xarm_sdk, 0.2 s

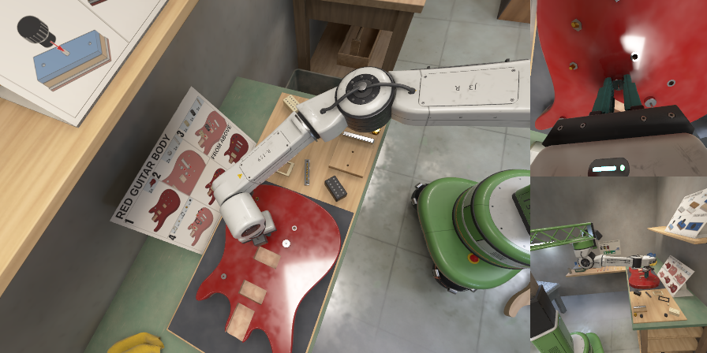R 937 28 923, 0 0 -100, -97 -26 0, 20. Base. Camera 804 160 1678, 13 -37 -92, -98 8 -18
arm.set_servo_cartesian([937.4, 27.7, 923.2, -180.0, -0.1, -75.0])
arm.set_gripper_position(183)
base.move(0.0, 0.0, 0.0)

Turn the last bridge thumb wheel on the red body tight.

arm.set_servo_cartesian([937.6, 27.7, 922.7, -180.0, -0.1, -85.0])
arm.set_gripper_position(129)
base.move(0.1, 0.1, 0.0)
